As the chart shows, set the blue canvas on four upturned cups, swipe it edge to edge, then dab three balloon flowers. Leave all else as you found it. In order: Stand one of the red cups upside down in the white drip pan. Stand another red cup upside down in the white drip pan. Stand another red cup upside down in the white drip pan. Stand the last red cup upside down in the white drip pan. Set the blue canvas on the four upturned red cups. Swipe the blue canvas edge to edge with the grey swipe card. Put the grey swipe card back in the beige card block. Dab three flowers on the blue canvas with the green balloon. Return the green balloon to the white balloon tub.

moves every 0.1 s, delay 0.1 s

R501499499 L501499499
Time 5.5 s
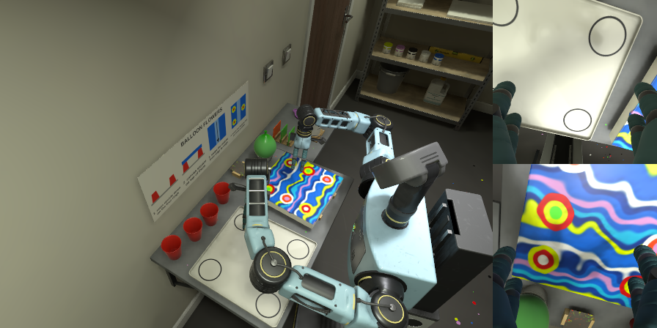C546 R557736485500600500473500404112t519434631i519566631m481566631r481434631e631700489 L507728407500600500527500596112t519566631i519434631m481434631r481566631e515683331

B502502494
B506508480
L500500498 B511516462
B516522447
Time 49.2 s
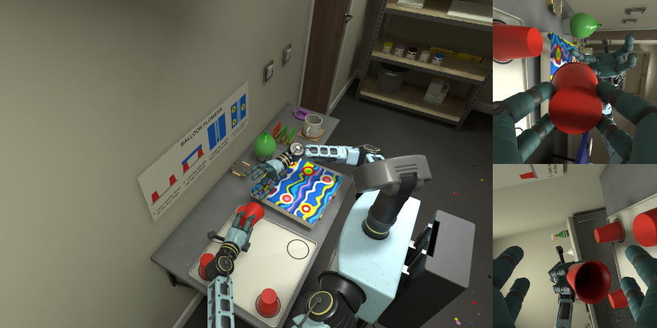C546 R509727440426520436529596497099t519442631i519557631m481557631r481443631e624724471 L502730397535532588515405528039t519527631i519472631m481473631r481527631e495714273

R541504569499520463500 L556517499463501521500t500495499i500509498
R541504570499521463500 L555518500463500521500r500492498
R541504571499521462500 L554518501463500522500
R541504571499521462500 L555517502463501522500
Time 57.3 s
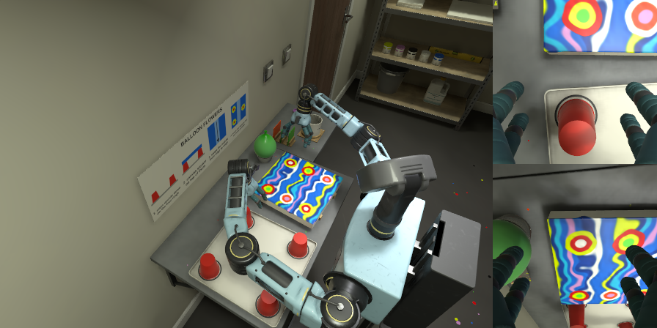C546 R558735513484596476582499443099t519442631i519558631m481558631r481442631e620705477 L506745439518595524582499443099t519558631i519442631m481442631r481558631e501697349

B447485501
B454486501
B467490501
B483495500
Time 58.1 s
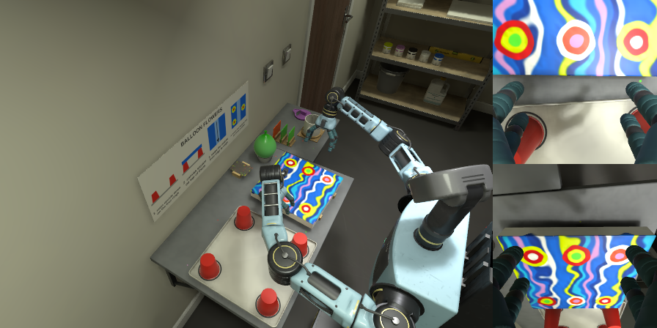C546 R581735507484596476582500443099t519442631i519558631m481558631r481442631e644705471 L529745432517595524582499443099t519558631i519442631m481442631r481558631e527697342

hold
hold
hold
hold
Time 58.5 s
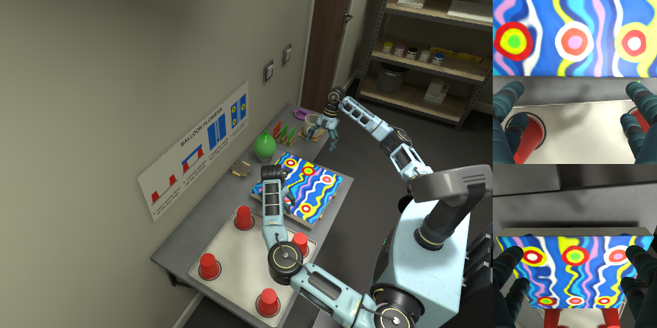C546 R582735507483596476582500443099t519442631i519558631m481558631r481442631e645705471 L530745432517596524582500443099t519558631i519442631m481442631r481558631e526697342

hold
hold
R501507498 L501506498
R501518498 L501514498
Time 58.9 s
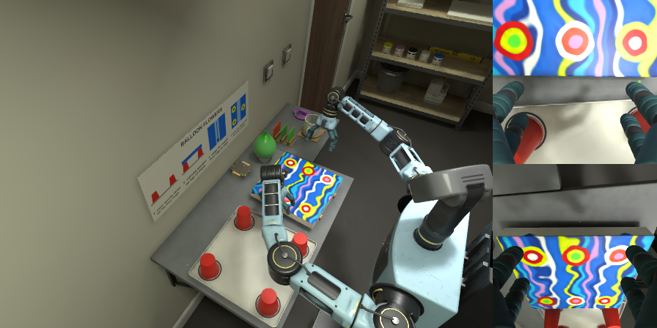C546 R582735507483596476582500443099t519442631i519558631m481558631r481442631e645705471 L530745432517596524582500443099t519558631i519442631m481442631r481558631e527697342

R502535498 L500528498
R502550498 L501538498
R503557498 L501544498
R502558498 L501543498500500501500
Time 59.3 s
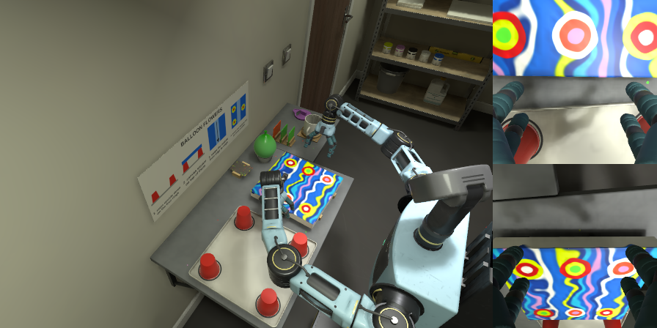C546 R582746507483596476582500443099t519442631i519558631m481558631r481442631e647707470 L530754432517596524582500443099t519558631i519442631m481442631r481558631e527700342

R502551498 L501535498
R501542497 L501526498
R499530496 L502516500
R498520494 L503508502
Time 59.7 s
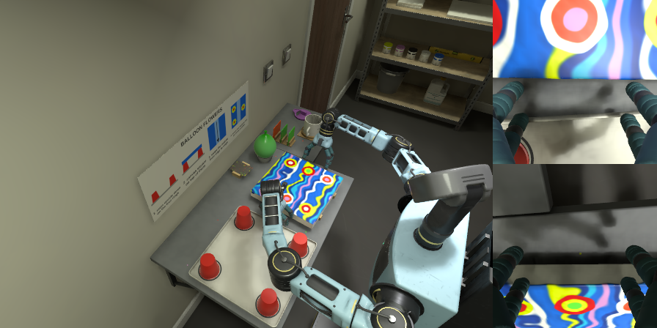C546 R582762507484596476582500443099t519442631i519558631m481558631r481442631e649712469 L530765432517596524582500443099t519558631i519442631m481442631r481558631e528706342

R495510491 L506503506
R494504488 L508500508
R492500486 L510499511
R490500485 L512499513
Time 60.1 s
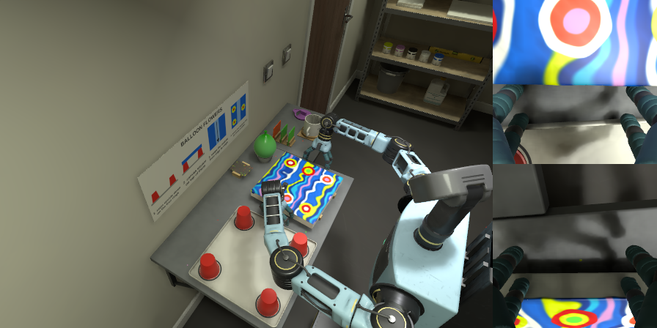C546 R581766505484596476582500443099t519442631i519558631m481558631r481442631e649713468 L531766434516596524582500443100t518558631i519442631m481442631r481558631e529707344

R489500484 L512499513t501500501
R489500485 L512499511
R491497487 L511496509
R493493489 L509492507
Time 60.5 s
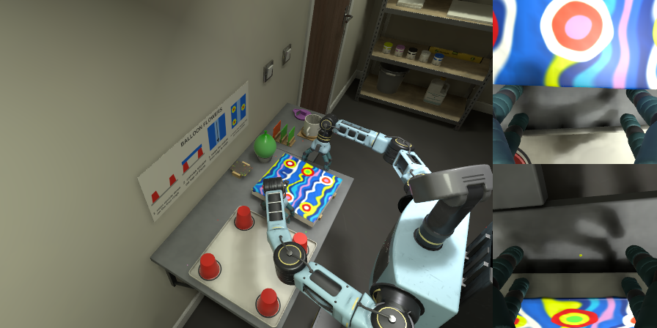C546 R580766503484596478582500442099t519442631i519558631m481559631r481442631e650713468 L532766436515596523583500444101t516558631i519442631m481442631r481558631e532706347

R494486491 L508485505i500500501
R496480492 L507479504t503500500
R497479493 L507479503t504500500i500501501
R497482493 L506482502
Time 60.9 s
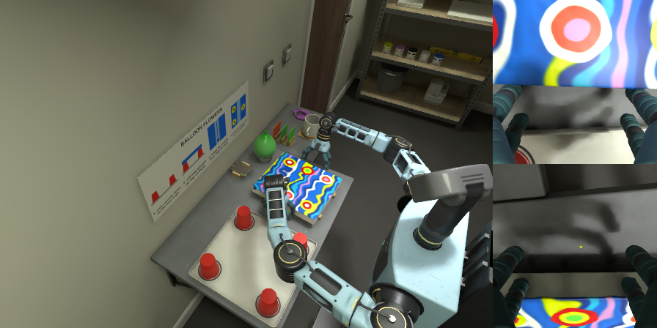C546 R579762502484596477582500442099t519442631i519558631m481558631r481442631e650713468 L533762437515596523583500444101t516558631i519441631m481442631r481558631e532705348

R496488494 Lt504500500
R496493494 L505492502t505500499
Li500502500
hold
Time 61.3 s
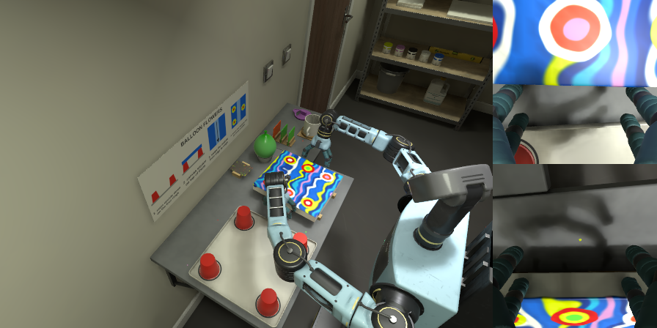C546 R579759502484596477582500443099t519442631i519558631m481558631r481442631e650712469 L533759437516596523582500443101t518558631i519441631m481442631r481558631e532703347

Rm500499500 Lt504500500
Lt504499500
R496496493 L504496501
R495492491 L503492499t504499501
R493486487 L500486495
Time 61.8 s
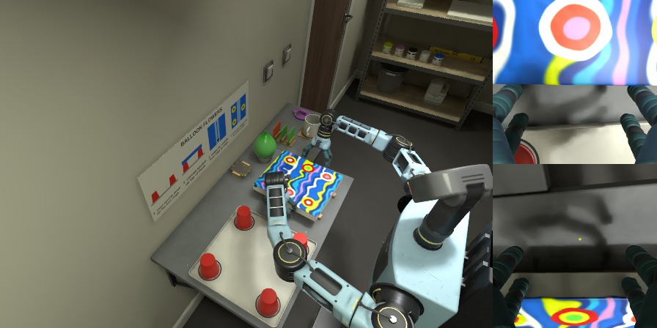C546 R579759502484596476582499443099t519442631i519558631m481558631r481442631e649712469 L533759437516596523582500443101t519559630i519442631m481442631r481558631e531703347

R490478482 L498478490t504498501
R486471476m500499501r500501501 L494471484
R482467470 L491467477t503498500
R478468463 L486467470t503498500
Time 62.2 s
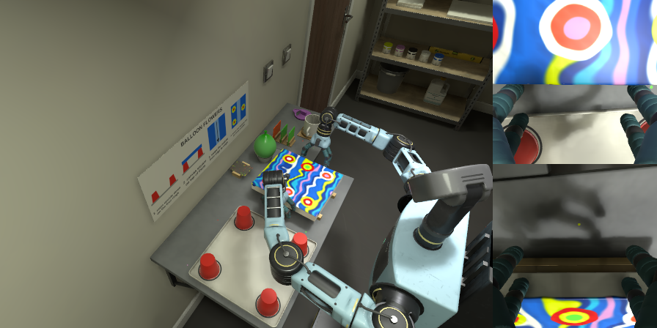C546 R577753498484596477582500443099t519442631i519558631m481558631r481442631e650711469 L531753433516596523582501443101t519559631i519442631m481442631r481558631e528701344

R473473456 L482472462t503497500
R469480448499499501500 L478479455501498499500
R464488441499498501500m500498500 L475488447
R461493437 L472493442
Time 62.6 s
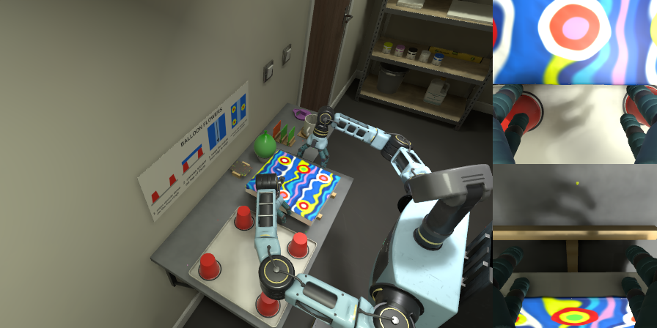C546 R569745486484596477582500443099t519442631i519558631m481559631r481442632e647710469 L524745421516596524582501443101t519558631i519441631m481442631r481558631e521698333

R460496434499498501500r500500499 L470496439500498499500
R459497433499498501500 L470497438500498499500
R459498433499498501500 L470498438500497499500t502498501
R459498433499498501500r500501500 L470498438
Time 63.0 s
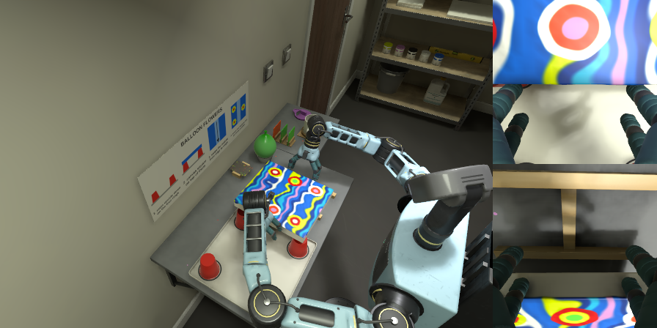C546 R557744467485596477583500445099t519442631i519558631m481559631r481442631e640713469 L514744401515596524583501445101t519558631i519441631m481442631r481558631e514698314

R459498433499498501500 L469498438i500503501
R459498432 L469498438500498499500
R459498432499498501500m500497501 L469498438500498500500
R460498433 L470499439500498500500
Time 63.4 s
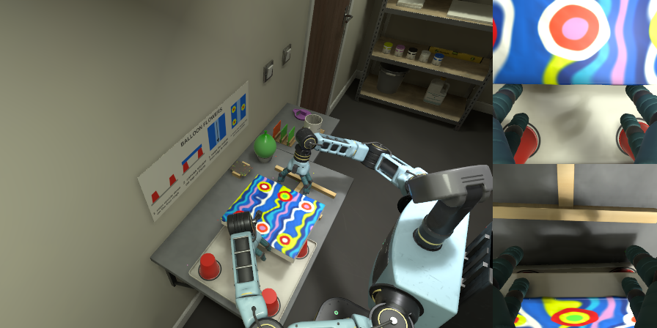C546 R545745448485596476585500447099t519442631i519558631m481559631r481442631e627717466 L503744381515596524584500446101t519557631i519441631m481442631r481558631e513699295

R461498435499498501500 L471499441501498500500t503499500
R465500440 L474501447i500504501
R469503448 L477504454
R476506458 L483506465500499500500
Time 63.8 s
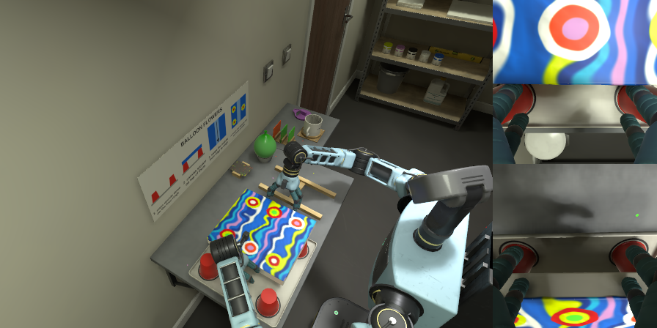C546 R534745429486596476586499448099t519442631i519558631m481558631r481442631e613719460 L493745362515596525585500448101t519558631i519441631m481442631r481558631e516699280

R482509469499499502500 L489509476
R489510479 L495510487i500504501
R493509487 L499509495
R497507491 L502507500
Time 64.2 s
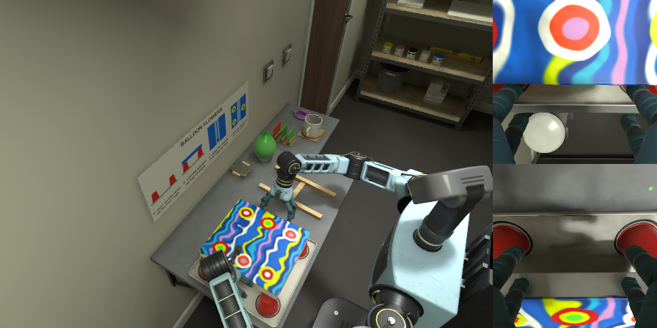C546 R529748421486596476586499449099t519442631i519558631m481558631r481442631e606720456 L488748353514596525586500449100t519558631i519441631m481442631r481558631e519700273

R498505493 L503504502
Rr500501501 L504502503t502499500
Rm500497501 Li500505501
Rr500501501
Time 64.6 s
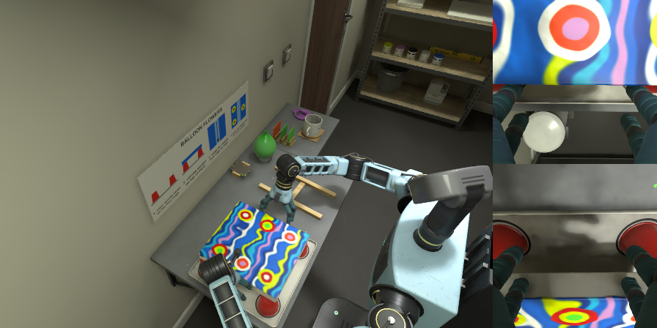C546 R528750420485596475586500449099t519442631i519558631m481558631r481442631e606721455 L488750352514596525586501449100t519558631i519441631m481442631r481558631e519700273

Rm500497501
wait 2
R501500499 L503499501
R503500503 L500499498
R507499509 L496499491
R511497516 L492497484e503495493
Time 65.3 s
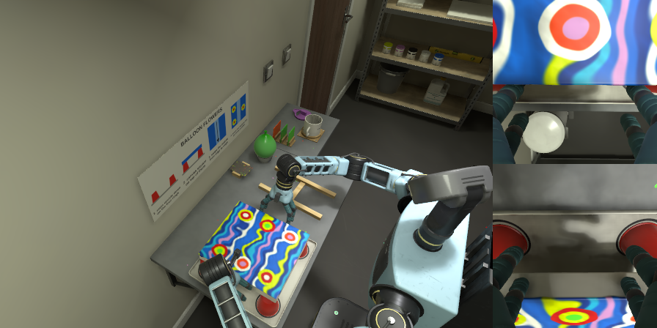C546 R529750420485596475586500449099t519442631i519558631m481557631r481442631e606721456 L488750352514596525586501449099t520558631i519443631m481442631r481558631e519701272

R514490520m500499500r500501500e511499507 L490489480i500501500
R514481521500499500500m500501499r500500499 L490480480t499501500i500498500
R514472521501495499500m500502499 L491472484t498501500i500497499
R513467522502488499500e501478510 L494469489i500497499
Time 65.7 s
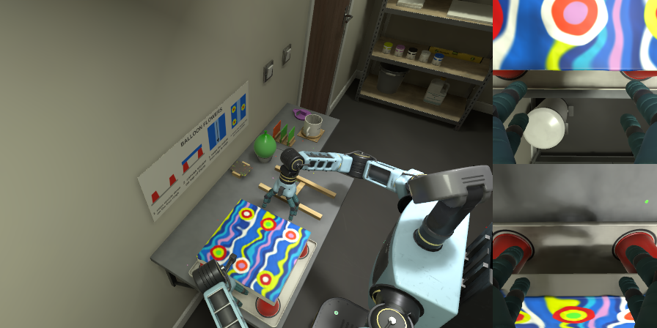C546 R532747426485596475586500450099t519442631i519558631m481556631r481443631e610721458 L484747346515596525586500449097t520558631i519445632m481442631r481558631e520699270

R515470525503479498500e503468513 L497474494
R517476530504470498500m500501500e507459516 L499483497
R520483534505463499500e507462514 L501491499
R521487537506460499500e509464512
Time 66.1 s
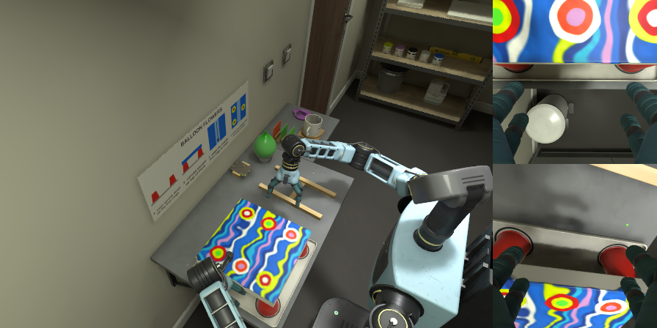C546 R537738434492597475596500471099t519442631i519558631m481558631r481442631e611712462 L483739344515596525586500449100t519558631i519442631m481442631r481558631e521697269

R522489537506458500500e510468510
R522490538506457500500e510471508
R522490537506457501500e511473507
R522490537506457501500e513475507
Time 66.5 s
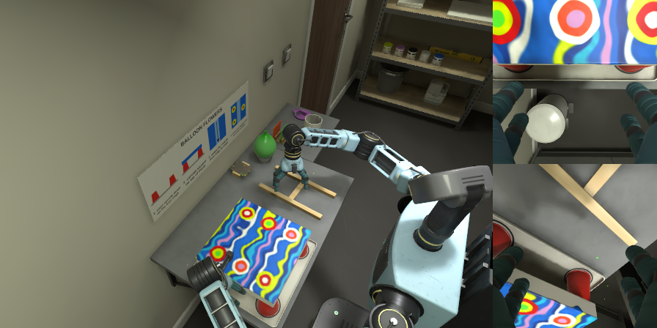C546 R543735446503598481599500516099t519442631i519558631m481558631r481442631e615702466 L483739344515596525586500449100t519558631i519442631m481442631r481558631e521696269

R522490537506457502500e517477506
R523491537506457503500e517482506
R523490537505457503500
R523491537505457504500
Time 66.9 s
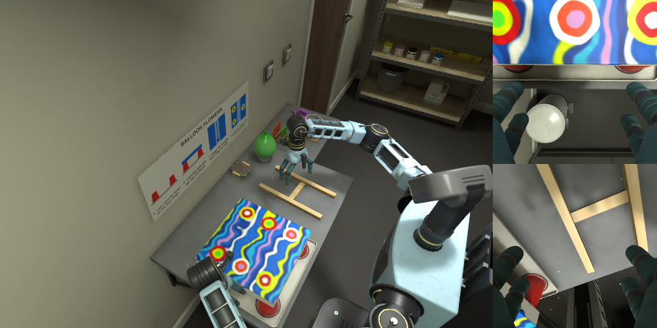C546 R550732458507599489581501559099t519442631i519558631m481558631r481442631e620694468 L483739344515596525586500449100t519558631i519442631m481442631r481558631e521696269

R523490537504456504500
R523491537504456505500
R523490537503456505500
R523490537503457506500
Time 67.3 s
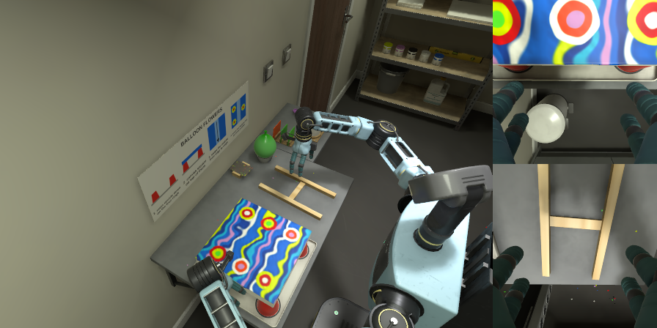C546 R557729471506600497544500590099t519442631i519558631m481558631r481442631e627692470 L483739344515596525586500449100t519558631i519442631m481442631r481558631e521696269

R523490537502457506500
R523491538501457506500
R523491538500457506500
R522491538500457506500
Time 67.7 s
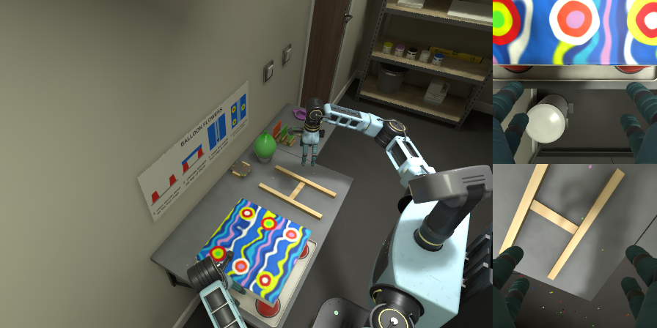C546 R563726483499600500499500600099t519442631i519558631m481558631r481442631e636692471 L483739344515596525586500449100t519558631i519442631m481442631r481558631e521696269

R522491536499458505500
R520492533499461505500
R517493527499468504500
R513495520499476503500
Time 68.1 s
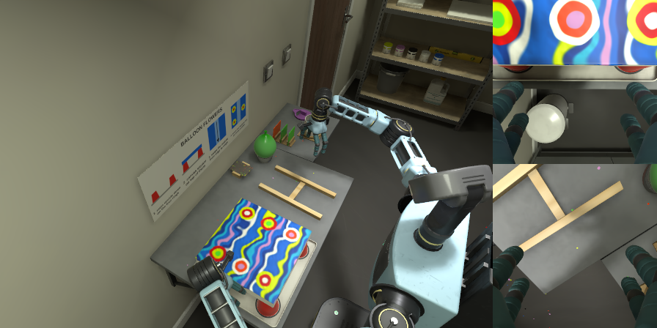C546 R570724494494600496456501590099t519442631i519558631m481558631r481442631e641692471 L483739344515596525586500449100t519558631i519442631m481442631r481558631e521696269

R508497512500486502500
hold
R502499501
hold
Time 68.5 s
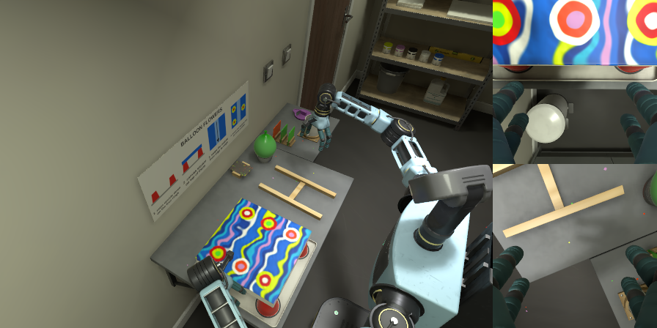C546 R572723498493600495442500581099t519442631i519558631m481558631r481442631e643692471 L483739344515596525586500449100t519558631i519442631m481442631r481558631e521696269

hold
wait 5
B502498504
B509494516
B520487534
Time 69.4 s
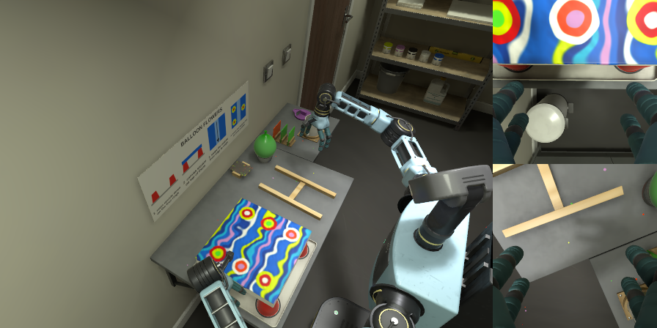C546 R571722498493600495441499581099t519442631i519558631m481558631r481442631e642692472 L483739343514596525586500449100t519558631i519442631m481442631r481558631e521696269

L499501502 B530481550
B536476561
B540475567
B540475568
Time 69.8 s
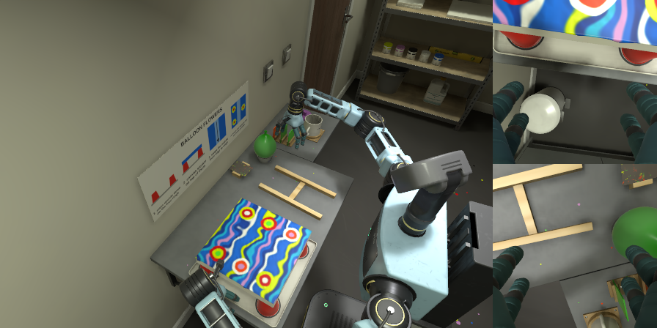C546 R541723502494600494430500571099t519442631i519558631m481558631r481442631e619692484 L477739336511596527593500463100t519558631i519442631m481442631r481558631e525696268

B537477564
B531480553
B522485538
B512492520
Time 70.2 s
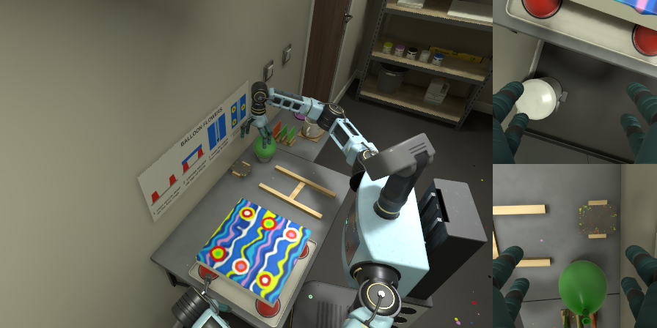C546 R506723500495600493418500558099t519442631i519558631m481558631r481442631e585692496 L472739326506596528598500479100t519558631i519442631m481442631r481558631e532696266

hold
hold
hold
hold
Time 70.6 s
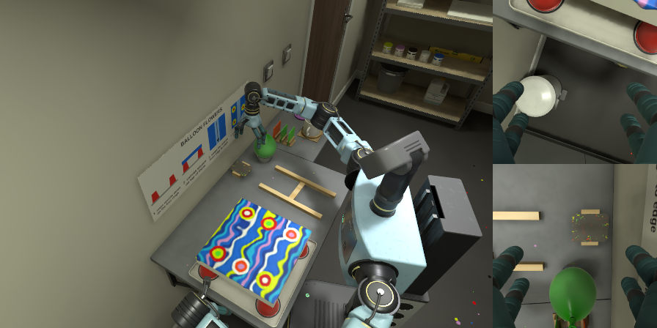C546 R503722499495600493417499556099t519442631i519558631m481558631r481442631e579692498 L472738324505596529598500481100t519558631i519442631m481442631r481558631e533696266

hold
hold
hold
hold
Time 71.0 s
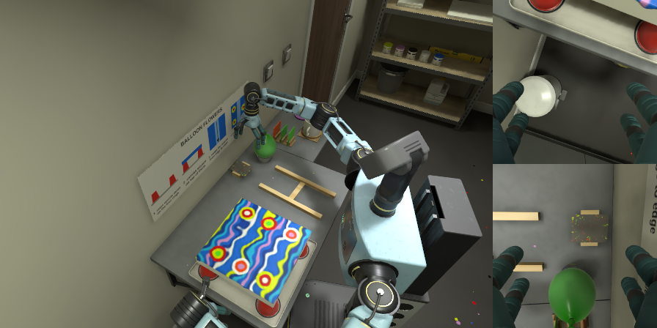C546 R502723499495600493417500556099t519442631i519558631m481558631r481442631e578692498 L472739324505596528598500481100t519558631i519442631m481442631r481558631e533696266

hold
hold
R501501500
R500507501
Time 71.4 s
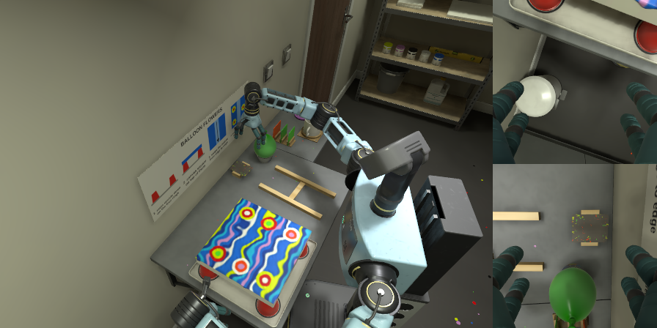C546 R502723499495600493417500556099t519442631i519558631m481558631r481442631e578692498 L472739324505596528598500481100t519558631i519442631m481442631r481558631e533696266

R499515503501500500500
R497530507501500499500
R494544511502500499500
R493556513502500498500
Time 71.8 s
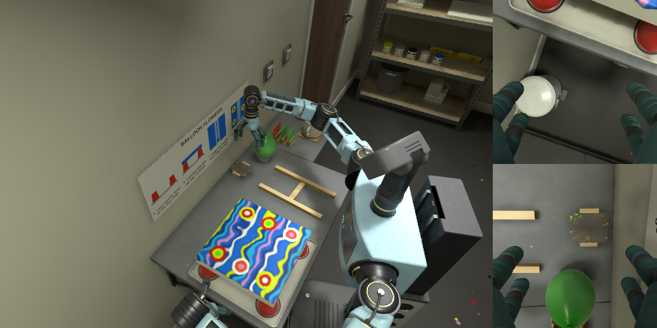C546 R502729501495600494417500556099t519442631i519558631m481558631r481442631e578693498 L472739324505596528598500481100t519558631i519442631m481442631r481558631e533696266

R492562515503500498500
R492565515503500498500
R492565514503500499500
R494560512503500499500
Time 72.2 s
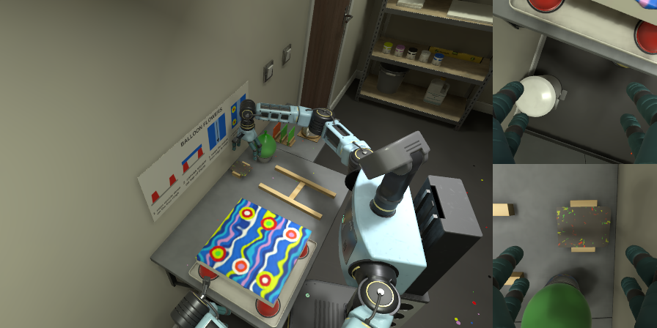C546 R499748505498600496417501556099t519442631i519558631m481558631r481442631e576698497 L472739324505596528598500481100t519558631i519442631m481442631r481558631e533696266

R496554509t500501500i500499500m500499500r500502500
R497544506502500500500t500505501i500493501m500493501r500508501
R499535503t500501500i500499500m500499500r500502500
R500525501m500499500r500499500
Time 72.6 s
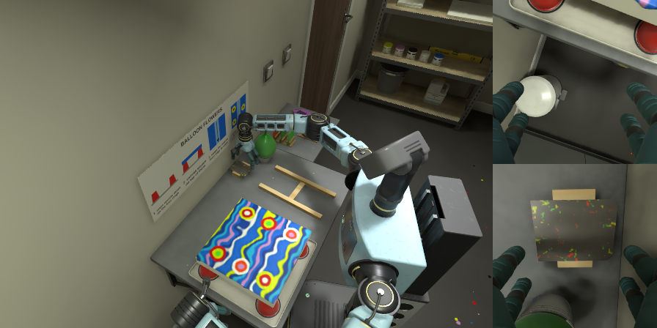C546 R497765508499600498417500556094t519445631i519555632m481555631r481446631e573703495 L472739324505596528598500481100t519558631i519442631m481442631r481558631e533696266

R501516500t500505500i500496500m500495500r500505500
R501509499t500511500i500489500m500489500r500505500
hold
Rt500498500i500502500m500496500r500505500
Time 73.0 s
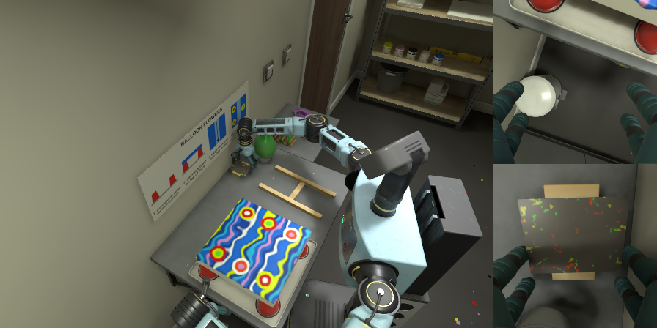C546 R497770509499600499417500556085t519450631i519552631m481549631r481450631e572705495 L472739324505596528598500481100t519558631i519442631m481442631r481558631e533696266

Rm500497500r500505500
Rt500502500i500497500r500502500
Rt500508500i500490501m500493500r500506501
Rt500509500i500488501m500492500r500507501
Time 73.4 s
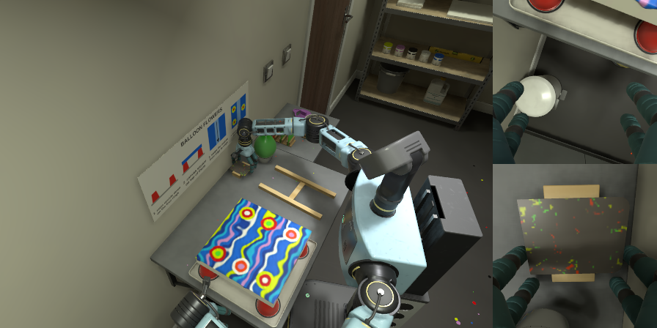C546 R497771509499600499417500556087t519449631i519552631m481545631r481453631e572705495 L472739324505596528598500481100t519558631i519442631m481442631r481558631e533696266

R501498500i500489501m500493500
R501495500m500495500r500505500
R502490499
R505480497
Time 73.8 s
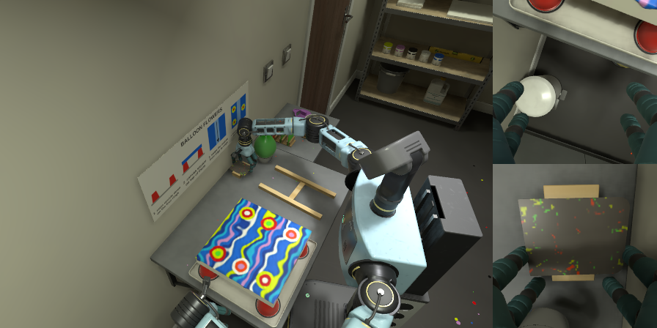C546 R497770509499600499417500556084t519451631i519552631m481537631r481460632e572705495 L472739324505596528598500481100t519558631i519442631m481442631r481558631e533696266

R508469494
R511460486500503499500
R513455474500507497500
R509454459501514494500
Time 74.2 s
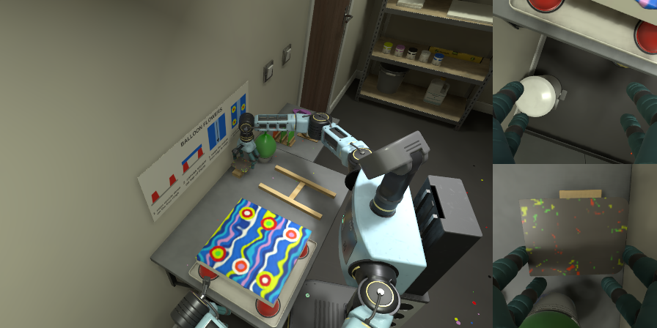C546 R499761506499600499418500557084t519451631i519552631m481536631r481461632e575703496 L472739324505596528598500481100t519558631i519442631m481442631r481558631e533696266

R502456445502520491500
R495460434502526489500e470489488
R491463428502530488500e460490482
R489468424502531487500e454491476
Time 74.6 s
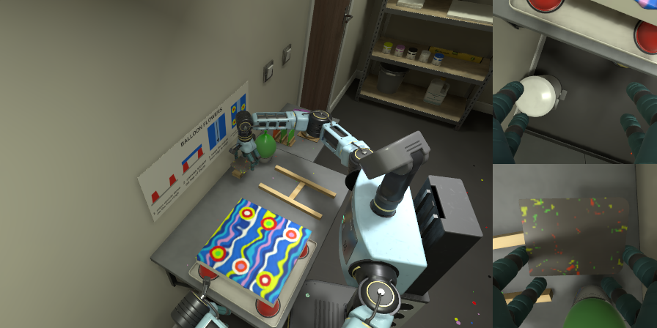C546 R500747490507600500433505574084t519451631i519552631m481536631r481461632e573699496 L472739324505596528598500481100t519558631i519442631m481442631r481558631e533696266

R488472422502532487500e452485472
R487478420503532487500e453476467 Le499498500
R487483419503532487500e455473463
R487486419503532487500e456474458
